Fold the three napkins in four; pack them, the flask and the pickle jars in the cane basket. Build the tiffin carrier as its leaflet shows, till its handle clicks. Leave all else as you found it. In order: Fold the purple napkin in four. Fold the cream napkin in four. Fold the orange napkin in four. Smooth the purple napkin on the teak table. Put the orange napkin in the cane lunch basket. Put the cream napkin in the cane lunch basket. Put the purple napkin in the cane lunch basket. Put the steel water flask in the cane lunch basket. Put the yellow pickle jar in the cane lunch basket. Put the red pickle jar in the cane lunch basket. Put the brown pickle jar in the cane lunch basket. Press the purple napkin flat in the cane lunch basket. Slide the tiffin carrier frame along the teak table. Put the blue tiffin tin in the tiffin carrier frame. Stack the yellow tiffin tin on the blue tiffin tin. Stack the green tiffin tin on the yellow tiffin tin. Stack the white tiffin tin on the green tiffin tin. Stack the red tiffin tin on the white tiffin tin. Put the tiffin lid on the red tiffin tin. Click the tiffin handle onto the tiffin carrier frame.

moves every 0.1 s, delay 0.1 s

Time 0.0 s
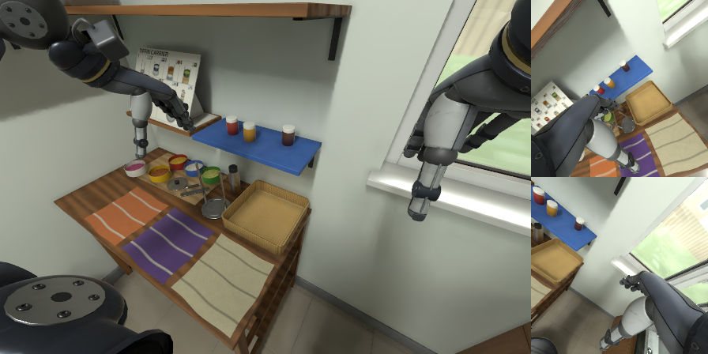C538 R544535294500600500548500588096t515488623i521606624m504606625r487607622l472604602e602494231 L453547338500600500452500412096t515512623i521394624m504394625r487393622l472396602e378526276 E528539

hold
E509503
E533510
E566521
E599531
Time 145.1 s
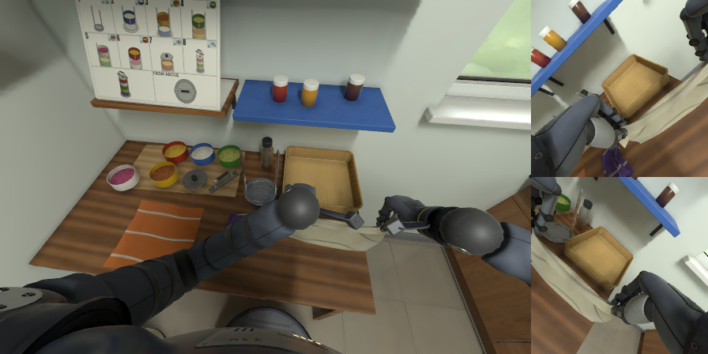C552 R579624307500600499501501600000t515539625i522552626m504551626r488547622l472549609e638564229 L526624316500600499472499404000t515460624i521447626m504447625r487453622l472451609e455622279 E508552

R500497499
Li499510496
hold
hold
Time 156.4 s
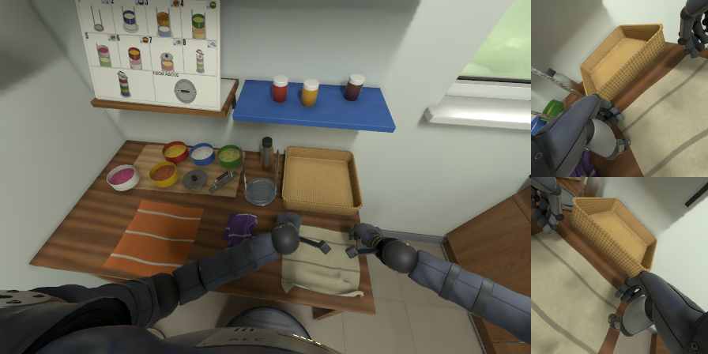C552 R577673312500600498502502600034t515522624i521571625m504571625r488571621l472574609e628591235 L524673321500600499471499404033t515477624i521429625m504429625r487429621l472426609e442628267 E508552

R501508515i500504500m500503500r500504500l500503500e494507511 L500508517500501500500t500504500i500496500m500497500r500496500l500497500
R500513508e494508506 L500512510
R500514503 L500514505
R500514500 L500514501
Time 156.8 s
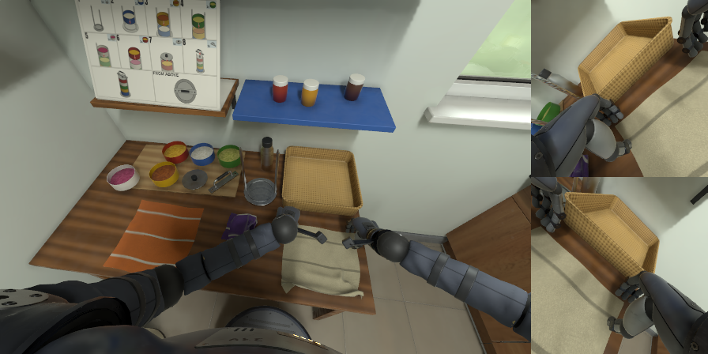C552 R578678319500600498502502600042t515519624i521576625m504576625r488576621l472578609e625595239 L524677329499600499470499405042t515482624i521424625m504425625r487424621l472422609e444627270 E508552

R500510500 L500511499
R500505500
hold
hold
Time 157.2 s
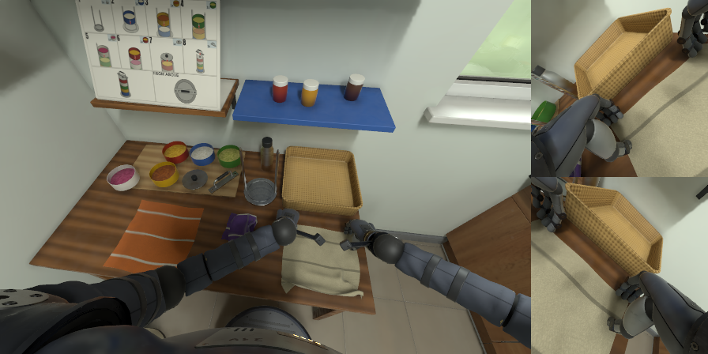C552 R578681319500600498502502600042t515519624i521576625m504576625r488577621l472578609e623597240 L524681329500600499470499405043t515482624i521424625m504425625r487424621l472422609e444627270 E508552

hold
L499501500
R500502500 L500503500
R500504500 L500504500
R500504500 L500503500
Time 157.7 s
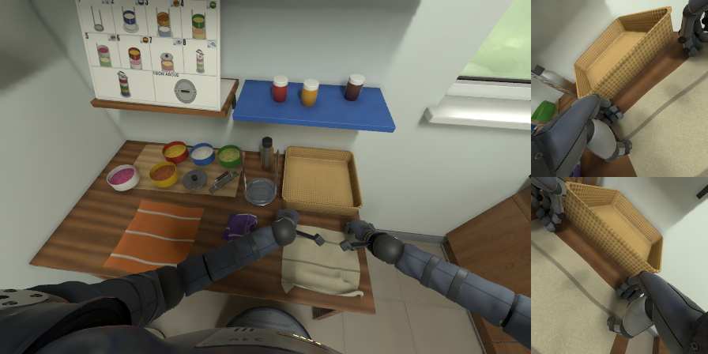C552 R578682319500600499502501600042t515519624i521575625m504575625r488577621l472578609e623597240 L524682329500600499470499404043t515482624i521424625m504425625r487424621l472422609e444627270 E508552

R500505499 L500504500
L500504500
R500504499 Li500500501m500499501
hold
R500505499m500501501 L500505500
Lm500498501
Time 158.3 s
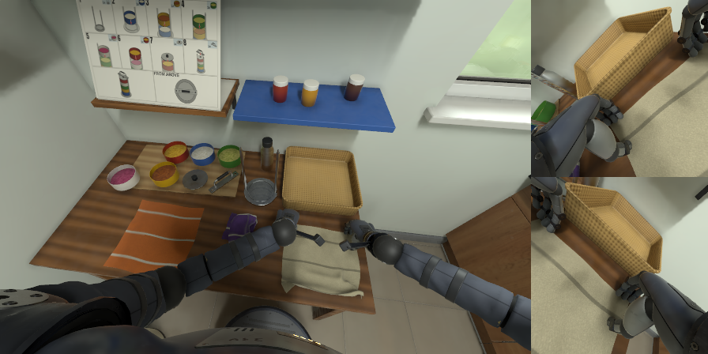C552 R578682320500600500502500600042t515519624i521575625m504575625r488577621l472578609e623597240 L525682330500600500470500404042t515482624i521425626m504425625r487424621l472422609e445627270 E508552

Rt500505500i500496500m500496500r500495500l500496500 L499505499t500495500i500505500m500504500r500505500l500504500
Lm500505500
Ri500495500m500495500l500496500 Li500506500
Rt500503500m500496500r500495500l500495500 Lt500496500i500506500m500505500r500505500l500504500
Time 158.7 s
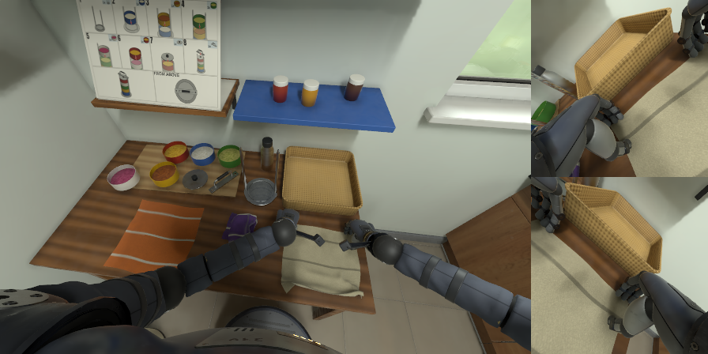C552 R578682320500600500502500600036t515522624i521573625m504572625r488572621l472575609e623597240 L525682329500600500470500405036t515479624i520428626m504429625r487428621l472425609e445627270 E508552

Rt500503500i500496500m500496500r500495500l500495500 Li501506500m500505500l500504500
Ri500495500m500496500l500495500 Lt500496500i501507499m500505500r500505500l500504500
Rt500503500m500496500r500495500l501495500 L499505499t500496500i500507499m500505500r500505500l500505500
Rt500503500i500496500m500496500r500495500l501494500 Lt500496500i500506500m500505500l500505500
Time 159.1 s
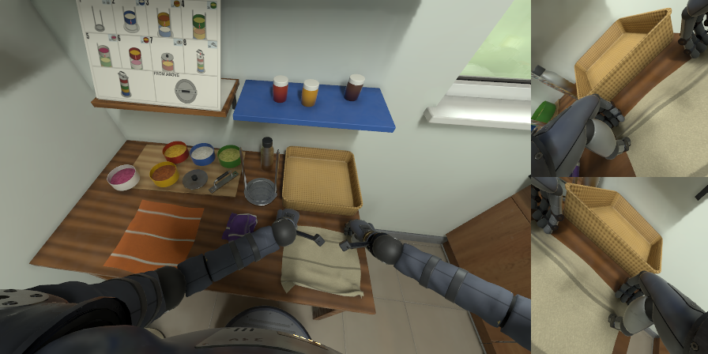C552 R578682320500600500502500600029t515525624i521569625m504568625r488567621l472569609e623597240 L525682329500600500470500405027t515476624i521434625m504434625r487433621l472430610e445627270 E508552

R501506498t500504500i500496500m500496500l500494500 Lt500496500m500505500r500505500l500505500
Rt500504500i500496500m500496500r500495500l500495500 Lt501495500i500504500m500505500r500505500l500506500
R501505498t500504500i500496500m500496500r500495500l500495500 L499504500t500495500i500506500m500505500r500505500l500506500
Rt500504500i500496500m500496500l500494500 Lt500495500m500505500r500505500l500506500
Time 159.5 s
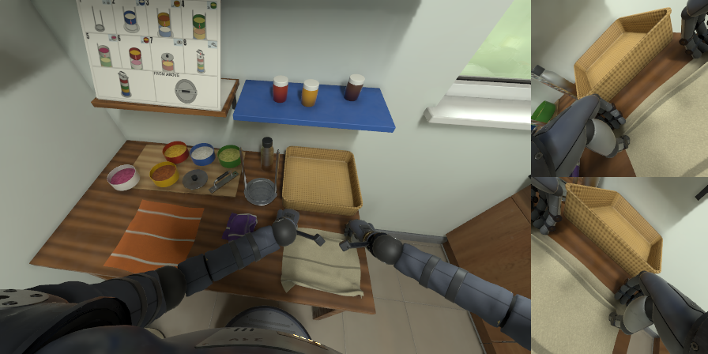C552 R578682320500600500502500600022t515527624i521566625m504563625r488561621l472562609e623597240 L525682329500600500470500405018t515473624i521439625m504440625r487439621l472437610e445627270 E508552

Rt500505500i500496500m500495500r500495500l500494500 Lt500495500i500505500m500505500r500505500l500506500
R501505499499501499500t500505500i500496500m500496500r500495500l500494500 Lt500495500i500506500m500505500r500505500l500506500
Rt500505500i500495500m500495500r500495500l500494500 Lt500495500i500506500m500505500r500505500l501506500
Rt500505500i500495500m500495500r500495500l500494500 Lt500494500i500506500m500505500r500505500l501506500
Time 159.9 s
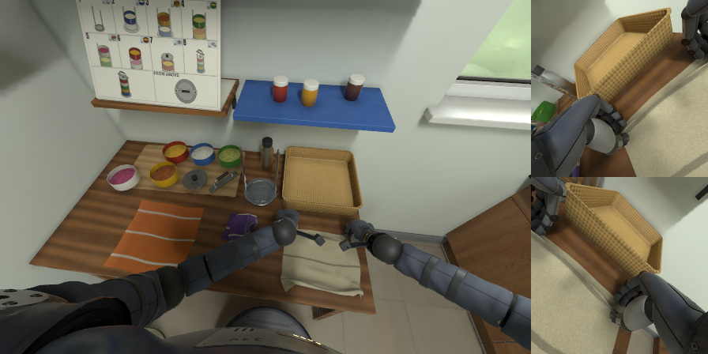C552 R578682320500600500502500600013t515532624i521562625m504558625r488555622l472555610e623598240 L525682329500600500470500405007t515468625i521445626m504446625r487445622l472444610e445627270 E508552

Rt500505500i500495500m500495500r500495500l500495500 Lt500493500i500507499m500505500r500505500l501506500
Rt500505500i500495500m500495500r500495500 Lt500492499m500506499r500505500
Rt500506500i500495500m500495500r500495500 Lt501491498i499505499m500503499r500505500
R502506499t500507500i500494500m500495500 Lt501484495i499507497m500505498
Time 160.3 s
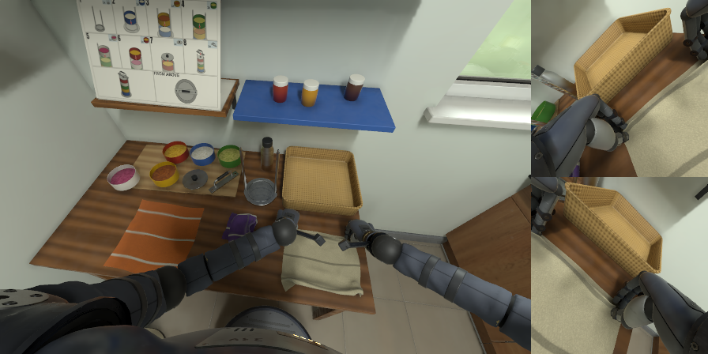C552 R577682320500600499502501600004t515536625i521557626m504552625r488549622l472549610e623598240 L525682329500600500470500405000t515466626i521451625m504450626r487451622l473450610e445627271 E508552

Rt500507500i500494500m500495500 Lt502480493i499509496m500505497
R502506499t501509499i500493499
R502506499t501505498m500499499
R502505499t501512497i500494498m501496499 Lm501505498
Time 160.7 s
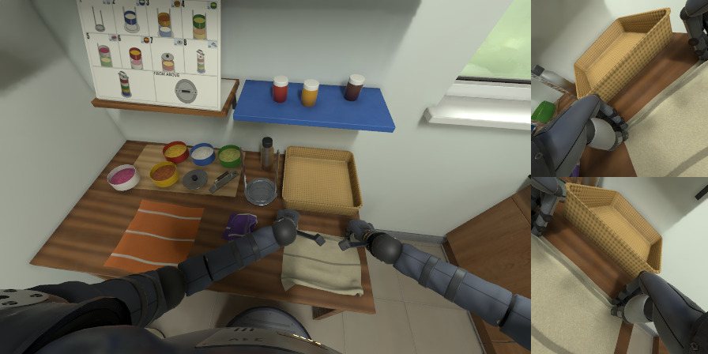C552 R577682320500600499502501600000t514538626i521553626m503549626r488547622l472549610e623597240 L525682329500600499470499405000t515464625i522450625m503451625r487454622l473451610e445627271 E508552

Rt502517495i499491497m501495498
Rt502521493i499490496m501494497
hold
hold
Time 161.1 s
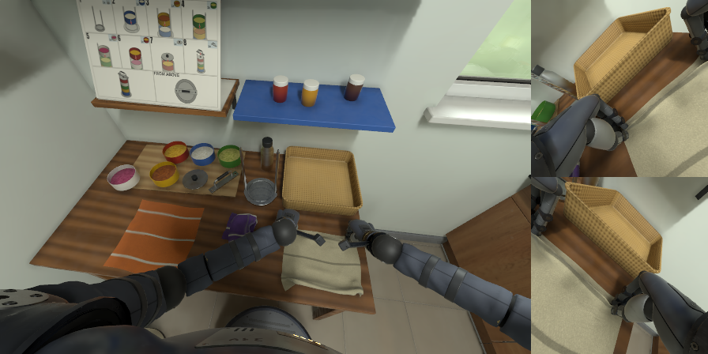C552 R578682320501600499502501600000t515540626i521552626m504548626r488547622l472549610e623597240 L525682329500600499470499405000t515464625i522450625m504451626r487454622l473451610e445627271 E508552

hold
hold
hold
R501505500
hold
hold
hold
L499505501
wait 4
R501504500 L499504501
hold
R501505500
L499505500
hold
hold
R501498500 L499498501
R501491500 L499491501
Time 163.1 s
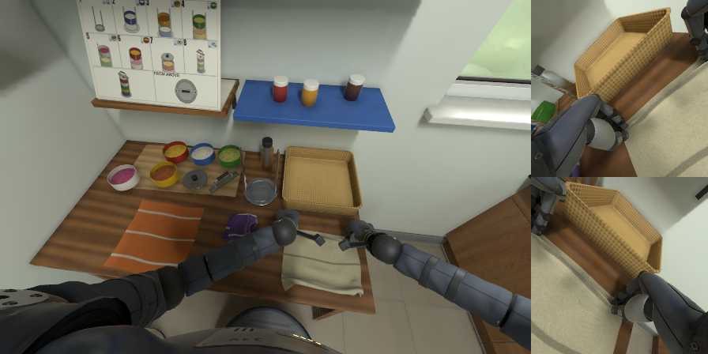C552 R578681319501600499503501600000t515540626i521552626m504548626r488547622l472549610e623597240 L524681329500600499470499405000t515464625i522450625m504451626r487454622l473451610e445627270 E508552

R501484501 L500484501
R500480500 L499480500
R499479499 L499478499
R499478500 L500478500
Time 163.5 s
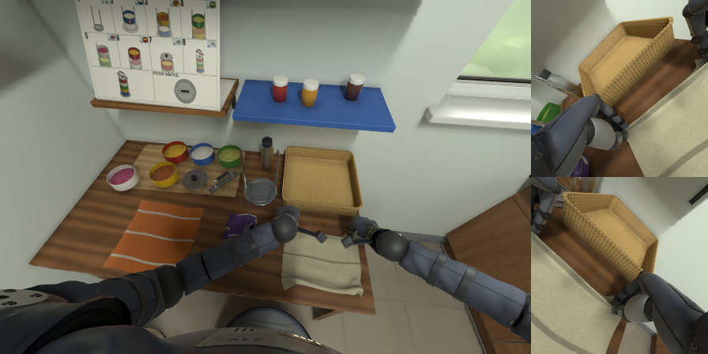C552 R578674319501600499503501600000t515540626i522552626m504548626r488547622l472549610e626593239 L524673329500600499470499404000t515464625i522450625m504451626r487454622l473451610e444627271 E508552

R500477501 L500477500
R501476501 L500476500
R500475500 L500475500e499497507
R500474500 L500474500e500496508
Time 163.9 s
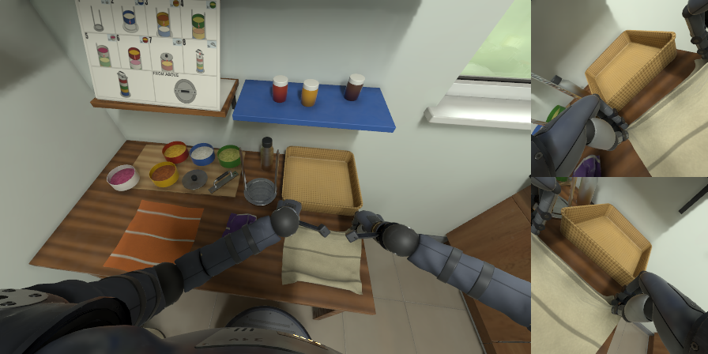C552 R577663319501600499503501600000t515540626i522552626m504548626r488547622l472549610e629589238 L524663329500600499470499404000t515464625i522450625m504451626r487454622l473451610e443626272 E508552

R499474502 L500474502e502497508
R500474504 L500474505e504497509
R501474507 L501474507e505496511
R502474509 L502474509e506494512
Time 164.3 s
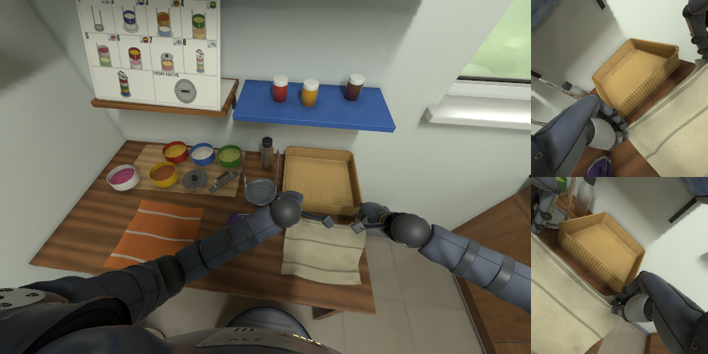C552 R578651321501600499503501600000t515540626i522552626m504548626r488547622l472549610e631584239 L524651331500600499470499404000t515464625i522450625m504451626r487454622l473451610e445624277 E508552

R502475510 L502475509e507494512
R501475510 L501475510e507493513
R501475510 L501475510
R501475509 L502475509
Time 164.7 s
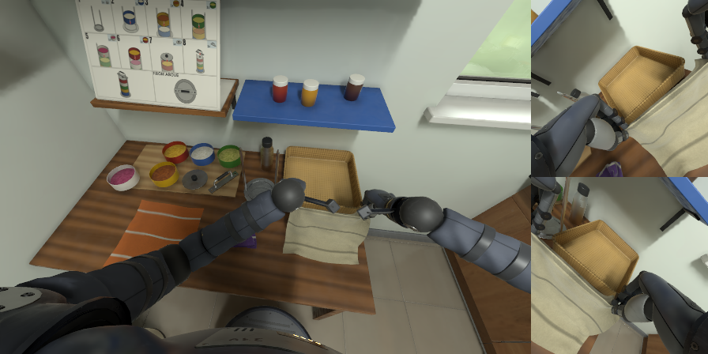C552 R578640325501600499503501600000t515540626i522552626m504548626r488547622l472549610e632580242 L525640335500600499470499404000t515464625i522450625m504451626r487454622l473451610e448621282 E508552

R501476509 L502476509
R502477509 L501477509
R501479508 L501478508
R501479508e502491507 L501479508e502488517
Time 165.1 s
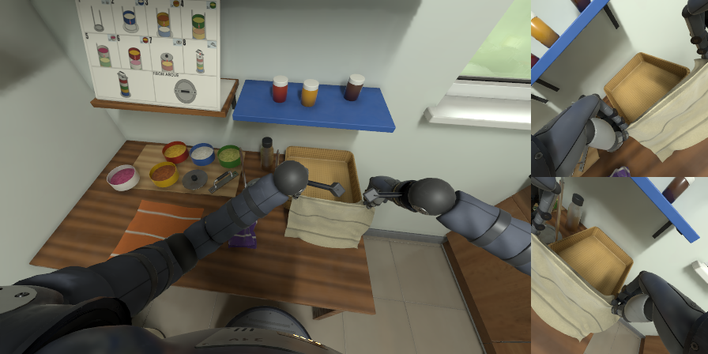C552 R579630329501600499503501600000t515540626i522552626m504548626r488547622l472549610e632578245 L525630339500600499470499404000t515464625i522450625m504451626r487454622l473451610e452618287 E508552

R501480508 L501480507e497485522
R501482507 L500482507e495483523
R501484506 L501483507e495483521
R501485506 L501486506e495484518
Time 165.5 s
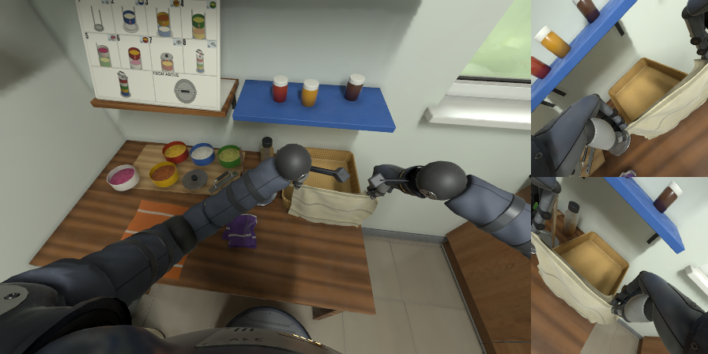C552 R580622332501600499503501600000t515540626i522552626m504548626r488547622l472549610e633575247 L526622342500600499470499405000t515464625i522450625m504451626r487454622l473451610e450611297 E508552

R500491503 L500492503e496491511
hold
hold
L500499500
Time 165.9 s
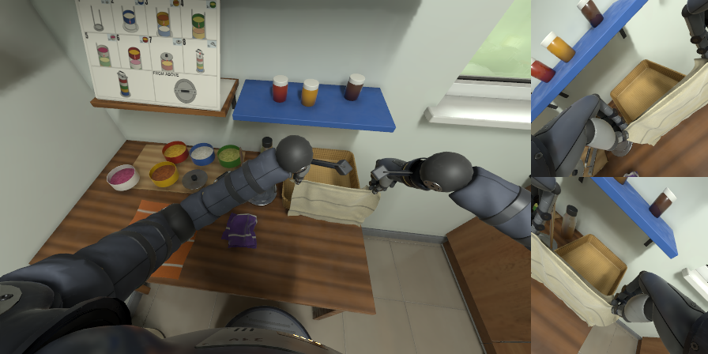C552 R580620333501600499503501600000t515540626i522552626m504548626r488547622l472549610e633574248 L526620343500600499470499404000t515464625i522450625m504451626r487454622l473451610e450608300 E508552

hold
hold
hold
R500501500 L500501499
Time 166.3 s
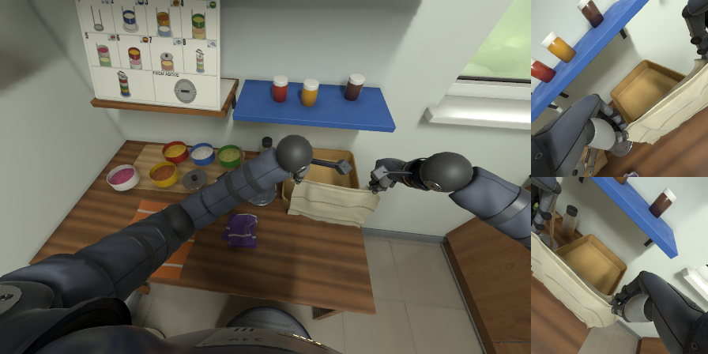C552 R580620333501600499503501600000t515540626i522552626m504548626r488547622l472549610e633574248 L526620343500600499470499404000t515464625i522450625m504451626r487454622l473451610e450608300 E508552

R500506499 L500506498e494499501
R500512497 L499512497e492500499
R499516496 L498516497e493504495
R499516495 L499517495e494507493
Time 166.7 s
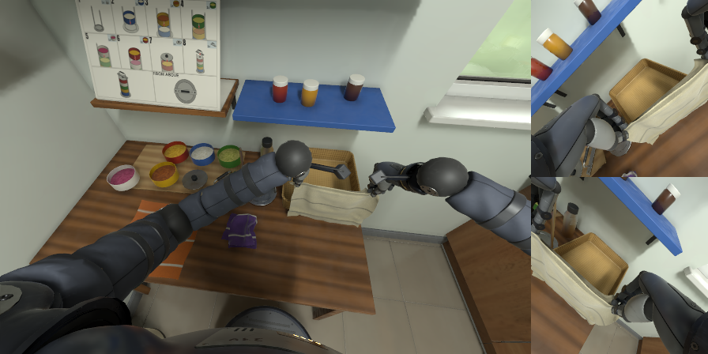C552 R580625332501600498503502600000t515540626i522552626m504548626r488547622l472549610e633576247 L526625342500600499470499405000t515464625i522450625m504451626r487454622l473451610e447609299 E508552

R498514490 L498514490
R498513484 L498512485
R497512481 L497512481
R497512480 L496512481
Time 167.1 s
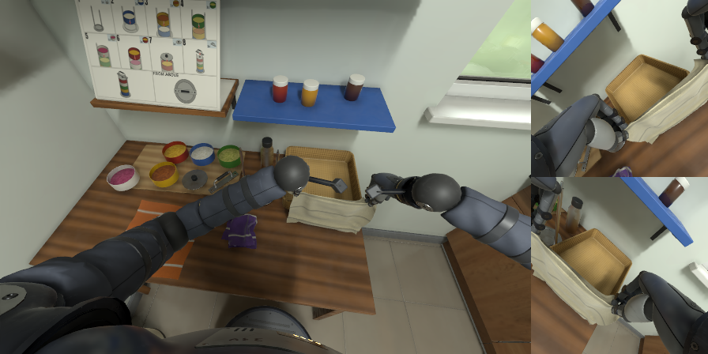C552 R579631326501600499503501600000t515540626i522552626m504548626r488547622l472549610e633576243 L525630336500600499470499404000t515464625i522450625m504451626r487454622l473451610e445613295 E508552

R496512480 L496513480
R497513481 L497514480
R497515481 L497515480
R497517480 L497517481
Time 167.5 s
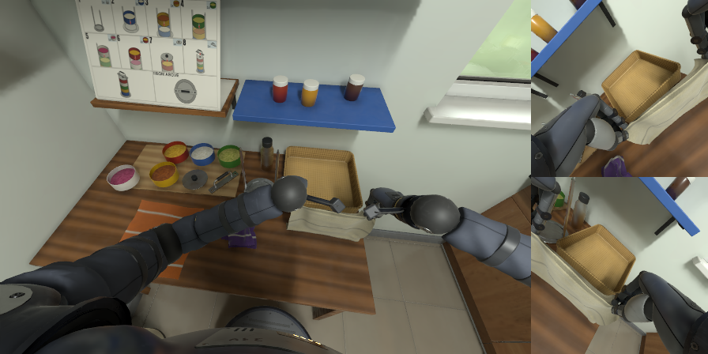C552 R577636318501600499502501600000t515540626i522552626m504548626r488547622l472549610e634576238 L524636327500600499470499405000t515464625i522450625m504451626r487454622l473451610e442617289 E508552

R497517480 L497517481
R496517480 L497517480
R497517481 L496517481
R497516481 L496517481
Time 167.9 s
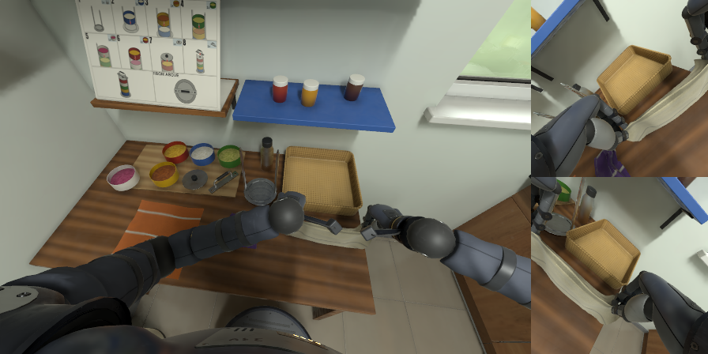C552 R576643310501600499503501600000t515540626i522552626m504548626r488547622l472549610e635577234 L522643320500600499470499405000t515464625i522450625m504451626r487454622l473451610e439620285 E508552

R497516481 L497516481
R497516481 L498516481
R497516482 L497516482
R497515483 L497516483
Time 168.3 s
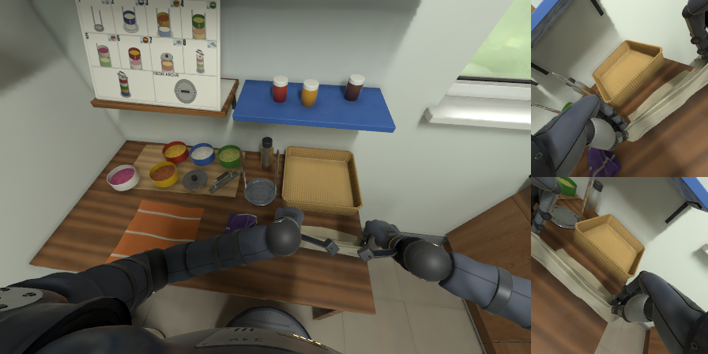C552 R574651301501600499503501600000t515540626i522552626m504548626r488547622l472549610e635578229 L521651311500600499470499405000t515464625i522450625m504451626r487454622l473451610e436623277 E508552

R497514484 L497515484
R497514484 L497514484
R497513485 L497513485
R498512486 L498512486
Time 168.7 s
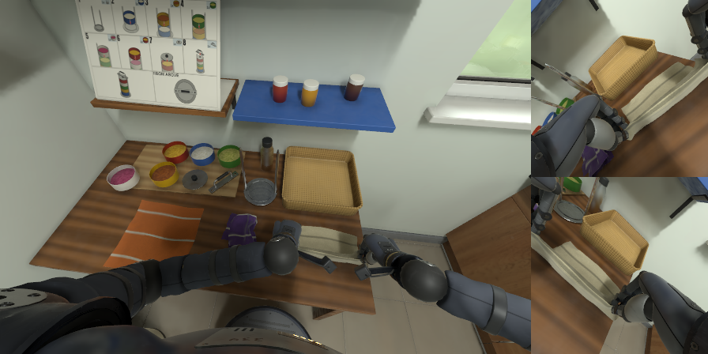C552 R573657294501600499503501600000t515540626i522552626m504548626r488547622l472549610e634579226 L520657304500600499470499405000t515464625i522450625m504451626r487454622l473451610e433625272 E508552

R498511487 L498511488
R498510489 L498510489
R499506494 L499505494
L499502498
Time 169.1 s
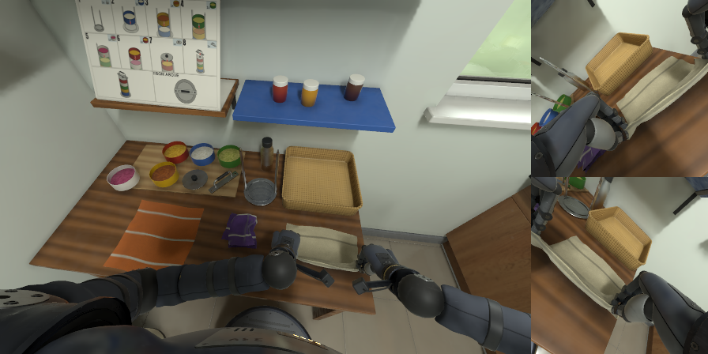C552 R573661290501600499502501600000t515540626i522552626m504548626r488547622l472549610e634580224 L519661299500600499470499405000t515464625i522450625m504451626r487454622l473451610e432626269 E508552

R500500500
L500500500
hold
hold
hold
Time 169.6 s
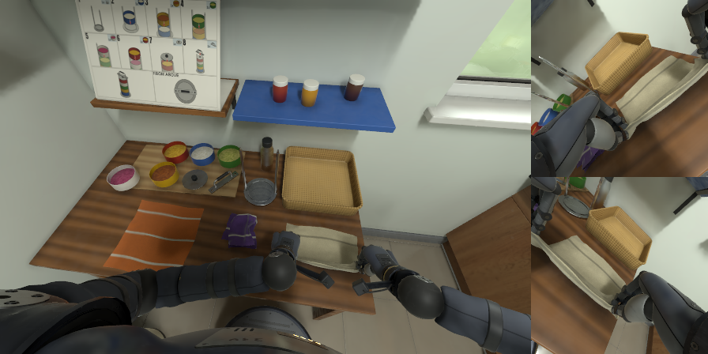C552 R573661290501600499503501600000t515540626i522552626m504548626r488547622l472549610e634580224 L519661299500600499470499405000t515464625i522450625m504451626r487454622l473451610e432626268 E508552

R503500511 L502500512
R505501522 L505501524
R506502526e498504513 L507502528
R506503525 L506503527500501500500
